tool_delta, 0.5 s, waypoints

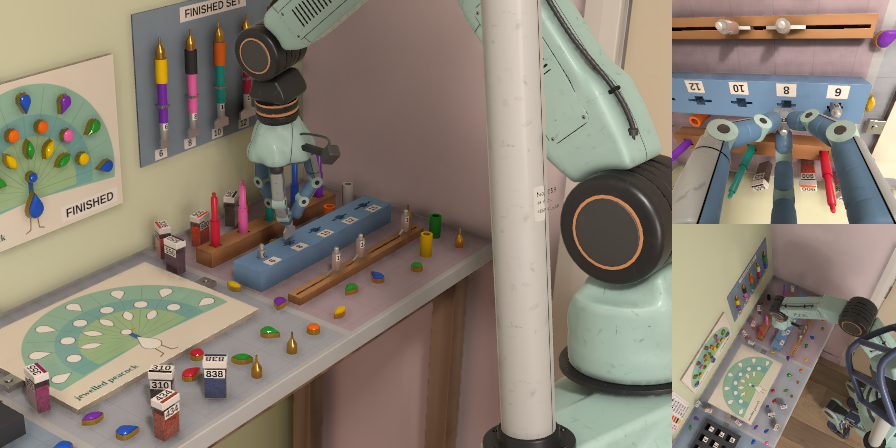R -59 649 1467, 8 99 10, -93 11 -36, 7, tips 0 -12 146, 10 6 146, -10 5 146. Camera 733, 1 41 91, 100 -2 0

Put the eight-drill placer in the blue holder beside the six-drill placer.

R502503510500500500493t500509496i488493493m511494493
